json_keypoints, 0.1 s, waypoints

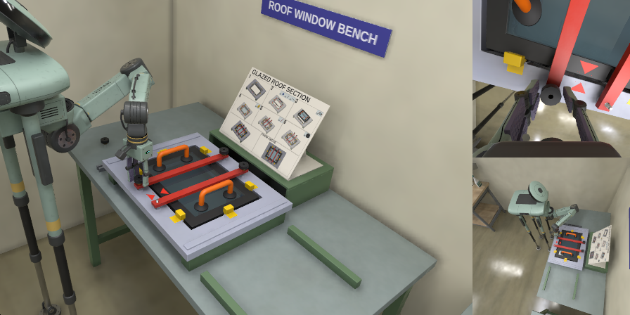R 354 -289 132, 0 0 -100, 15 -99 0, 44. Base. Camera -287 -1256 953, 64 55 -53, 69 -72 8
{"arm": {"points": [354.0, -289.1, 251.8, 349.7, -257.4, 131.8, 359.2, -320.2, 131.7]}, "base": [0.0, 0.0, 0.000]}

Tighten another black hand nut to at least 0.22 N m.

{"arm": {"points": [354.3, -289.6, 251.3, 342.3, -260.0, 131.4, 366.4, -318.8, 131.3]}, "base": [0.2, 0.0, 0.000]}
